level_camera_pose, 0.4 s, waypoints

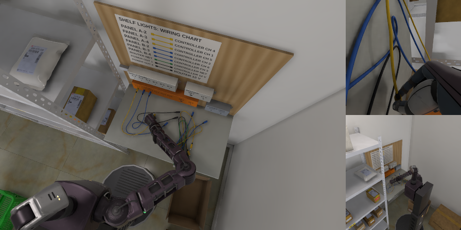R -115 1095 366, 26 71 66, -90 -7 43, 2, tips 11 28 105, 13 48 106, 5 37 57, -8 34 50, -18 34 45. Base. Camera 1977, 1 94 33, 100 -1 0
R471774341526571566410493543002t500500500i500500500m500500500r500500500l500500500 B500500500

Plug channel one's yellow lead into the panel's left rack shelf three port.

R459741355515572568408486536000t501507499i501493498
